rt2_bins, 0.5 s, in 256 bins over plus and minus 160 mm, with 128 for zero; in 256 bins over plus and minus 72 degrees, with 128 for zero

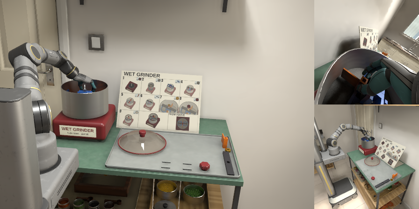R 636 3 987, 28 0 -96, 8 -100 3, 26, tips 12 20 105, 20 58 105, 6 59 105. Base. Camera -783 -438 1506, 93 6 -37, 8 -100 4

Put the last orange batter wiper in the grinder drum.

0 118 95 173 128 132 128 170 128 128 128 128 128 128 128 128 128 128 128 128
